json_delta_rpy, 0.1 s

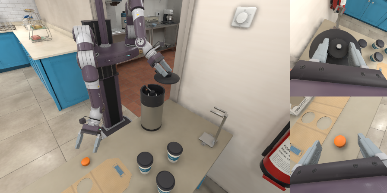R 472 -472 78, 45 -66 -60, -83 -56 -1, 94. L 554 47 387, 78 20 -60, 25 -97 1, 50. Base. Camera 1009 -545 733, -60 55 -58, 67 74 1

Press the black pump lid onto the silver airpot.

{"right": {"position": {"x": -0.1, "y": -0.3, "z": -0.2}}, "left": {"position": {"x": -6.6, "y": -16.8, "z": -7.7}, "rotation": {"roll": 0.1, "pitch": 0.0, "yaw": 0.2}, "grip": 0.43}}
